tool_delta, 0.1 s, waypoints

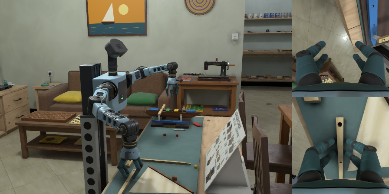R -82 657 1269, 0 100 0, 97 0 -25, 26, tips 19 -21 131, 19 21 131, -19 21 131, -19 -21 131. L 201 528 2351, 0 100 0, -56 0 -83, 70, tips 19 43 132, 19 -44 132, -19 -42 131, -19 43 131. Base. Camera 687, 0 23 97, 100 2 0

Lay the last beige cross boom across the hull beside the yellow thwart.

R501500505500500500499t500500500i500500500m500500500r500500500 L499499500500500499499t500500500i500500500m500500500r500500500 B500500500
